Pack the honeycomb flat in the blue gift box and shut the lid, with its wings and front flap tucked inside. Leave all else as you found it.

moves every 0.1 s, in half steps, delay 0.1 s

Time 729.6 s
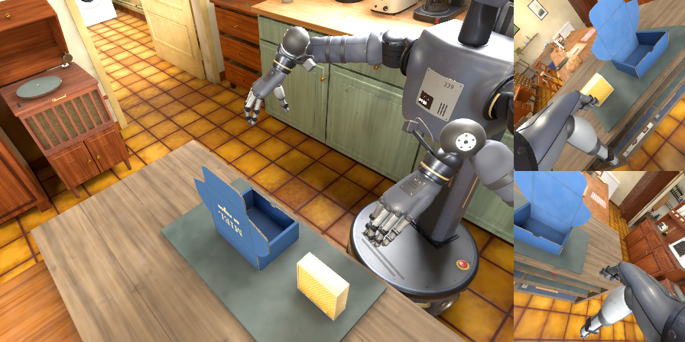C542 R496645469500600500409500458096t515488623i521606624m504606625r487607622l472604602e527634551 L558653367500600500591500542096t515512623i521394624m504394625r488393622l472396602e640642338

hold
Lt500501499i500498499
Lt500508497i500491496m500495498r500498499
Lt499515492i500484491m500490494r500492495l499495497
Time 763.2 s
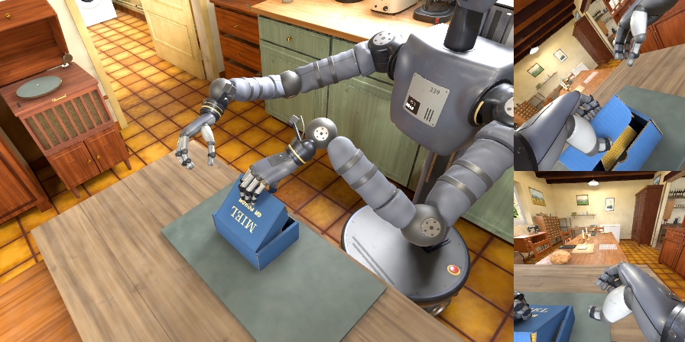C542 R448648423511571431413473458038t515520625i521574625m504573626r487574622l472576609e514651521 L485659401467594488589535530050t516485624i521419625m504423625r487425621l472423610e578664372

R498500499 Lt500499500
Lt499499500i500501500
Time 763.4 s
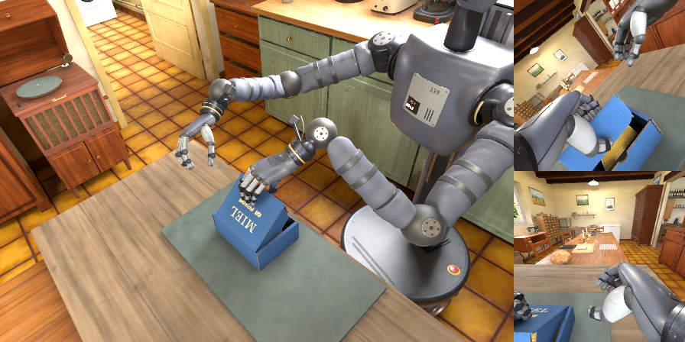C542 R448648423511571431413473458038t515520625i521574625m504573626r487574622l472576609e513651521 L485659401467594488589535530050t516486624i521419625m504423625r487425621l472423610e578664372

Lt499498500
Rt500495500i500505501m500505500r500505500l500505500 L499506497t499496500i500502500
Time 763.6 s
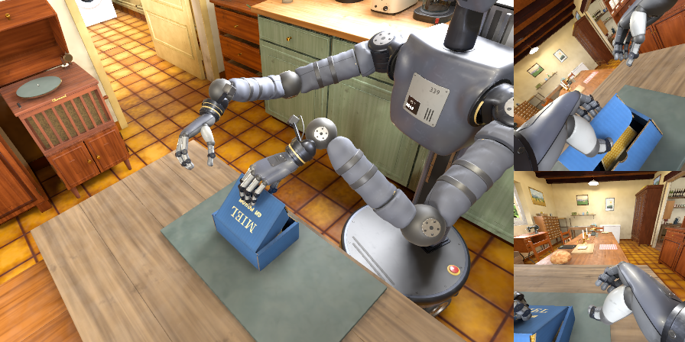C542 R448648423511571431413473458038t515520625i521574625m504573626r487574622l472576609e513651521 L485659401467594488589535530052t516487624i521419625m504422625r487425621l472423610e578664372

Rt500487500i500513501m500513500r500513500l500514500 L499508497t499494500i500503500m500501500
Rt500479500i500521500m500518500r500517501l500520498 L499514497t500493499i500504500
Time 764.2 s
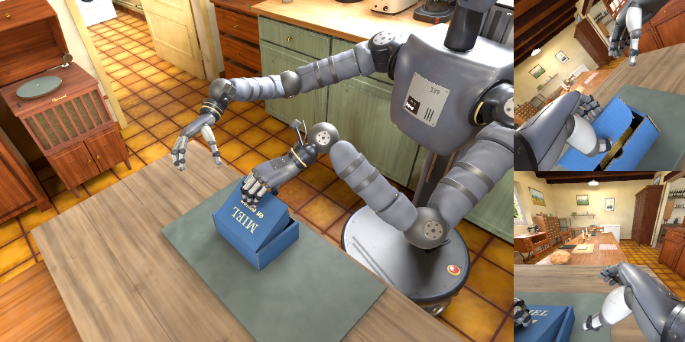C542 R448648423511571431413473458087t515495625i521598626m504598625r487597622l472599605e513651521 L486663401465593488588537530049t517486624i521420625m504422625r487426621l472424610e580667372

L505526504506500485500
L506522507507498477500
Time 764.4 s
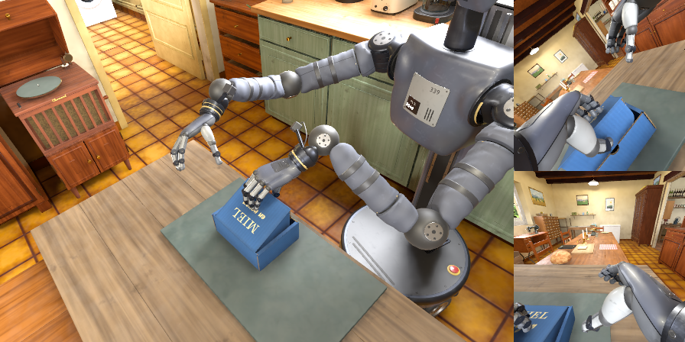C542 R448648423511571431413473458089t515495625i521599625m504599625r487599622l472599605e513651521 L486666402467594489589535530051t517487624i521421625m504422625r487426621l472424610e581668373

L510520508507498479500t499497500i500499500
L513518510506500485500t499498500i500501500r500501500l500501500
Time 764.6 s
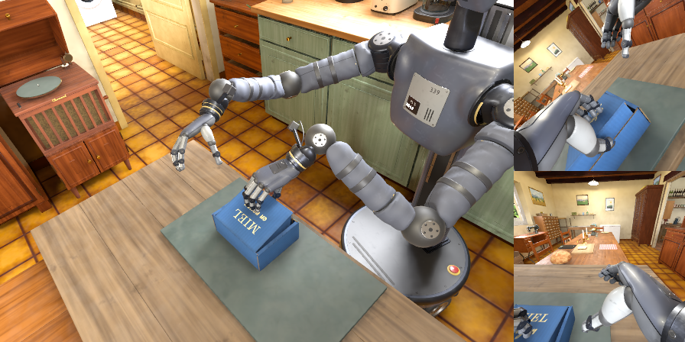C542 R447648423511571431413473458089t515495625i521599625m504599626r487600621l472599605e513651521 L487668403475597491591526532050t516486624i521420625m504421625r487426621l472424610e580668374

L515516511505500489500m500500501r500494500l500494500
L511514509503500493500t499501500i500501500
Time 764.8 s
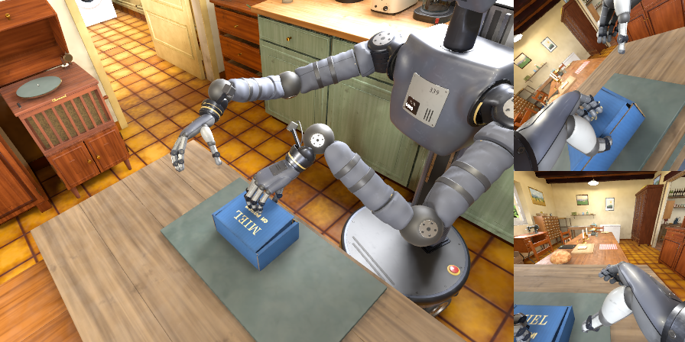C542 R447648423511571431413473458089t515495625i521599625m504599626r487600621l472599605e513651521 L489670404480598493592521532049t516484624i521421625m504421625r487426621l472424610e579668375

L508514508502500494500
L502510505502500496500
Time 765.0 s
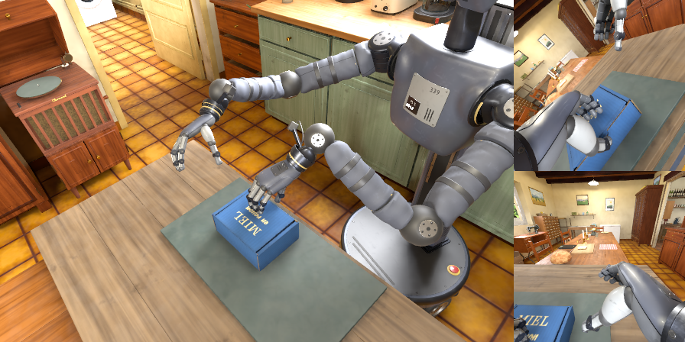C542 R448648423511571431413473458089t515495625i521599625m504599626r487600621l472599605e513651521 L490671405482598494593519533049t515485624i521421625m504419626r487421621l472419610e579668375

Lm501502499
L500502500
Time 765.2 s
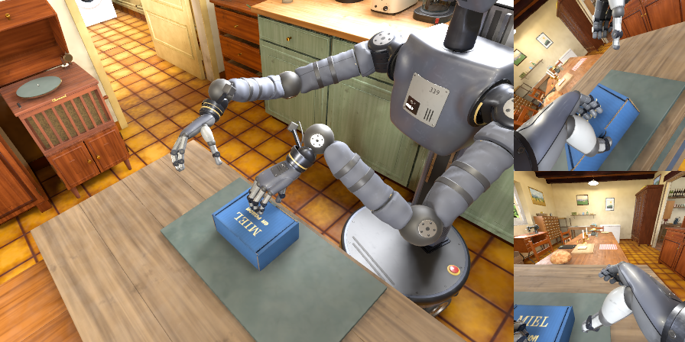C542 R447648423511571431413473458089t515495625i521599625m504599626r487600621l472599605e513651521 L490672405483598494593518533050t515485624i521421625m504420626r487420621l472418610e579669376

hold
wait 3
Lm499500500
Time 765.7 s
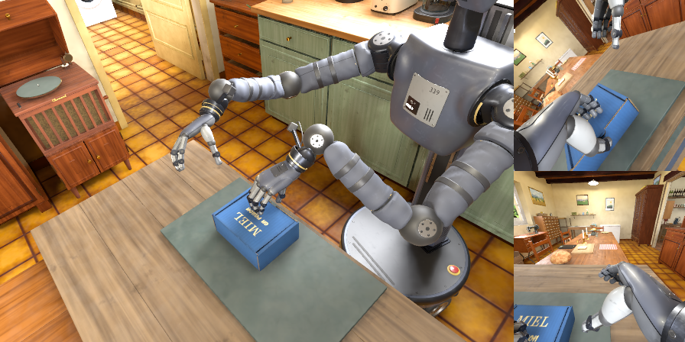C542 R447648423511571431413473458089t515495625i521599625m504599626r487600621l472599605e513651521 L490672405483598494593518533049t515485624i521421625m505421625r487420621l472418610e579669376

L501500498
hold
hold
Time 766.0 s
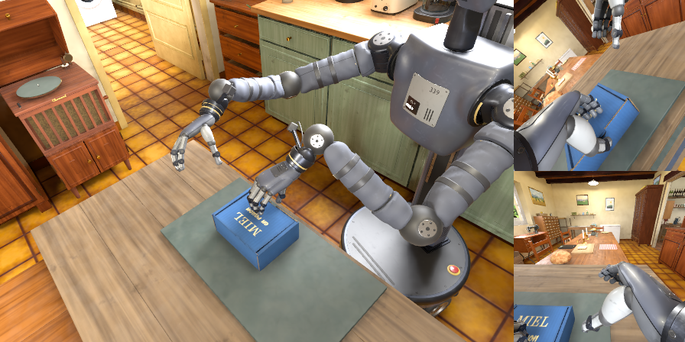C542 R447648423511571431413473458089t515495625i521599625m504599626r487600621l472599605e513651521 L490672405483598494593518533049t515485624i521421625m504421625r487420621l472418610e579669376

L500498500t500501500i500499500m500499500
R501500503 L501488503t500509500i500490500m500489500r500491500l500491499
R503500508 L507474505t500518500i500483500m500481500r500484500l500484496e492482492
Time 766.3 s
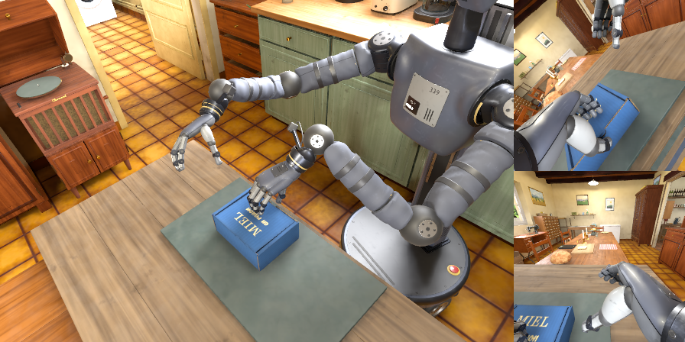C542 R447648423511571431413473458089t515495625i521599625m504599626r487600621l472599605e513651521 L490672405483598494593518533049t515486624i521421625m504421625r487420621l472418610e579669375

R508498516 L516458504t500518500i500482500m500482500r501484500l500485495e490462476
R513496521 L528444501i500489500r500488500e493446460
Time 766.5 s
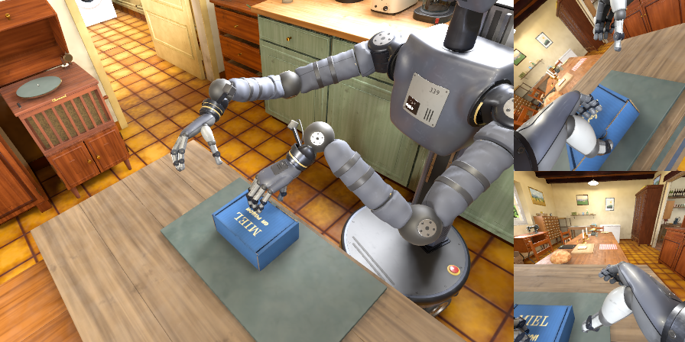C542 R448648423511572431413473458089t515495625i521599625m504599626r487600621l472599605e514651522 L491670406483598494593518533067t515493624i521412625m504411625r487412622l472409608e578667375

R516492528 L544436494t500505500i500495500r500494500l500497499e499446454
R520490534 L559436488l501500501e508462460
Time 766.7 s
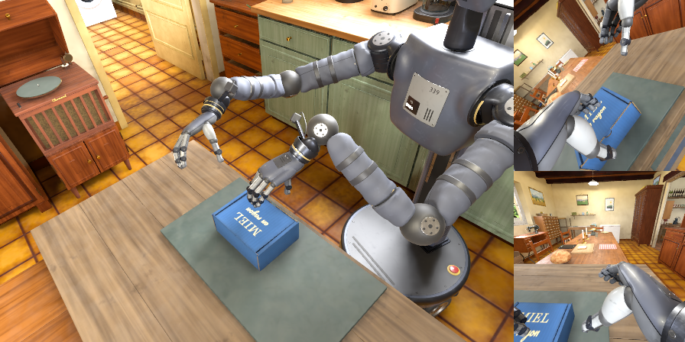C542 R449648426511571431413473458089t515495625i521599625m504599626r487600621l472599605e514652524 L494664406483598494593518533087t515504624i521402625m504402625r488403622l472402605e578661371

R523486538 L573442480
R523484538 L582448473l500499500
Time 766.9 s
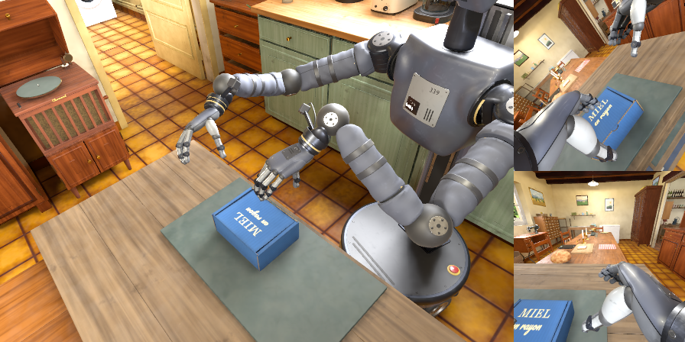C542 R451647429511571431413473458089t515495625i521599625m504599626r487600621l472599605e515652529 L500657405483598494593518533090t515506624i521401625m504401625r487400622l472401605e578657366

R520484536 L578456474e524484462
R517490531 L566464475e527470455
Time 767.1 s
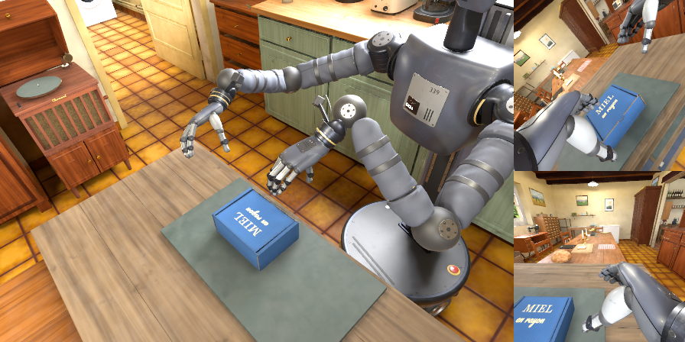C542 R453645433511571431413473458089t515495625i521599625m504599626r487600621l472599605e516652533 L509651402483598494593518533090t515505624i521400625m504401625r487400622l473402605e581656362

R512492522 L548474483e524460458
R507494514 L531484489e521464465
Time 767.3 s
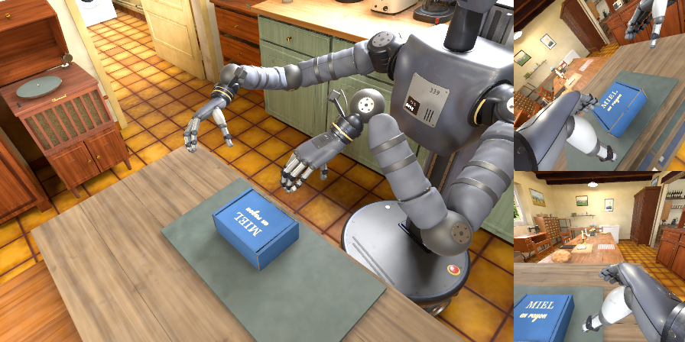C542 R455644437511572431413473458089t515495625i521599625m504599626r487600621l472599605e517652537 L516647399483598494593518533090t515506624i521400625m504401625r487400622l472401605e584653358

R504498506 L515494495
hold
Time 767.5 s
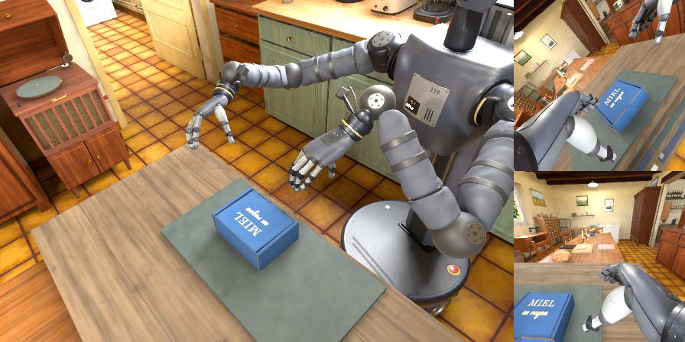C542 R456643439511572431413473458089t515495625i521599625m504599626r487600621l472599605e517652538 L520645398483598494593518533090t515506624i521400625m504401625r487400622l472402605e586649354

R500500500
hold
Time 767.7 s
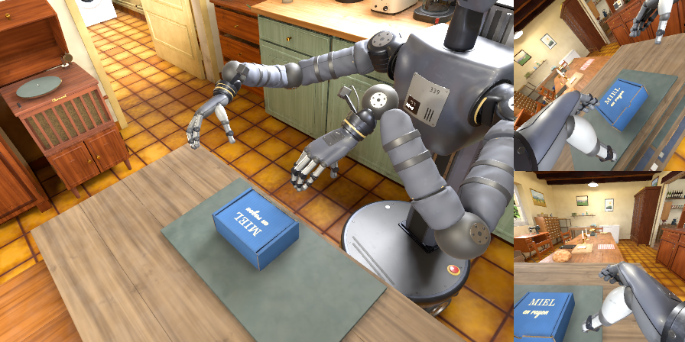C542 R457643439511571431413473458089t515495625i521599625m504599626r487600621l472599605e517652539 L520645398483598494593518533090t515506624i521400625m504401625r487400622l472402605e587648353

L500498500
hold
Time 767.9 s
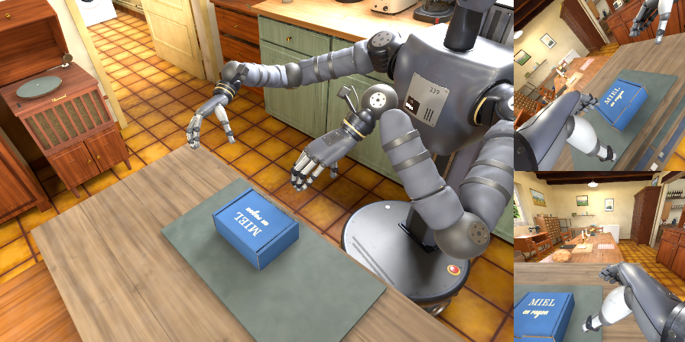C542 R457643439511571431413473458089t515495625i521599625m504599626r487600621l472599605e517652539 L520645398483598494593518533090t515506624i521400625m504401625r487400622l472402605e587648353

hold
R500498500 L500498500
hold
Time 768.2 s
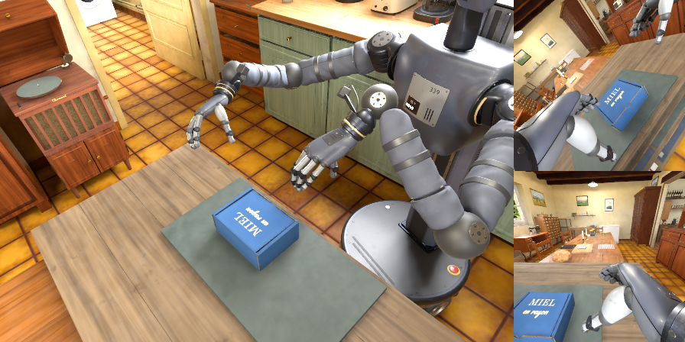C542 R457643439511571431413473458089t515495625i521599625m504599626r487600621l472599605e517652539 L520645398483598494593518533090t515506624i521400625m504401625r487400622l472402605e586648353

hold
hold
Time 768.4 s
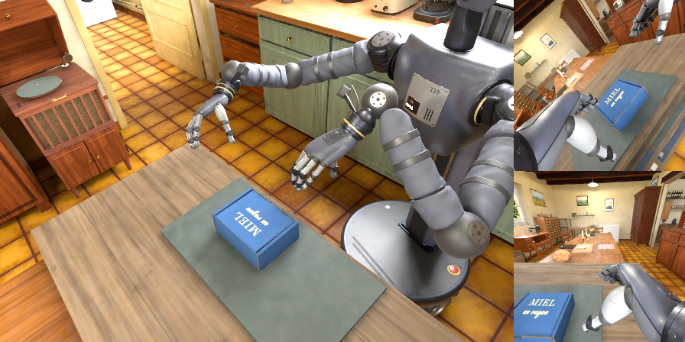C542 R457643439511571431413473458089t515495625i521599625m504599626r487600621l472599605e517652539 L520644398483598494593518533090t515506624i521400625m504401625r487400622l472402605e586648353

hold
hold
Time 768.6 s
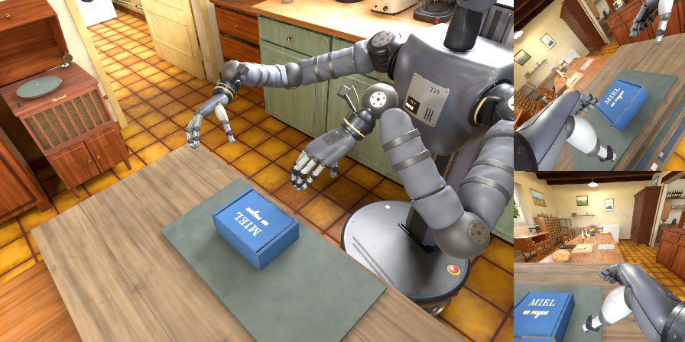C542 R457643439511571431413473458089t515495625i521599625m504599626r487600621l472599605e517652539 L520644398483598494593518533090t515506624i521400625m504401625r487400622l472402605e586648353

hold
hold
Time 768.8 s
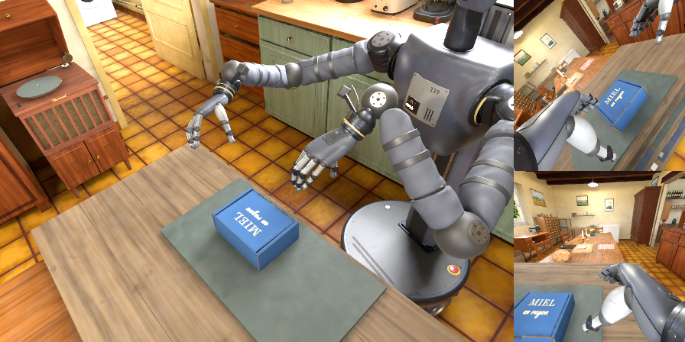C542 R457643439511571431413473458089t515495625i521599625m504599626r487600621l472599605e517652539 L520644398483598494593518533090t515506624i521400625m504401625r487400622l472402605e586648353

hold
hold
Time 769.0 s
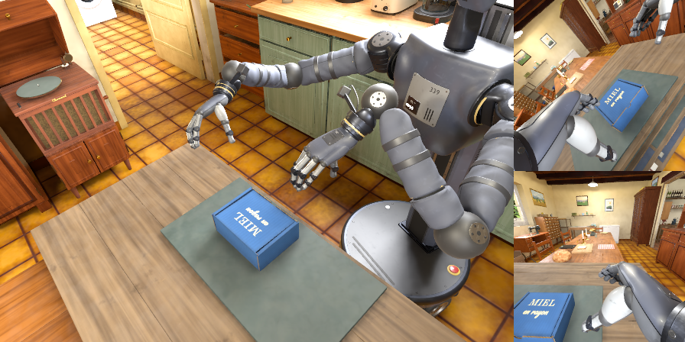C542 R457643439511571431413473458089t515495625i521599625m504599626r487600621l472599605e517652539 L520644398483598494593518533090t515506624i521400625m504401625r487400622l472402605e586648353

done
